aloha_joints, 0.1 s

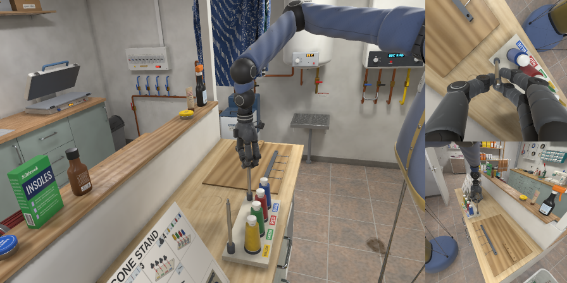R joints 103 42 -118 119 -68 -1 29, 646 -217 1057, 0 0 -100, -72 70 0, 0, tips 0 -11 176, 15 15 177, -15 4 175. Torso joints 891. Base. Camera 376 784 1600, 35 -85 -39, -94 -35 -7
[1.796, 0.729, -2.064, 2.079, -1.195, -0.020, 0.507, 0.00, 0.000, -0.011, 0.176, 0.015, 0.015, 0.177, -0.015, 0.004, 0.175, 0.891, 0.000, 0.000, 0.000]

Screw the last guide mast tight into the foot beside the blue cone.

[1.782, 0.740, -2.040, 2.083, -1.213, -0.023, 0.931, 0.00, 0.000, 0.000, 0.172, 0.015, 0.008, 0.174, -0.015, 0.002, 0.174, 0.888, 0.000, 0.000, 0.000]
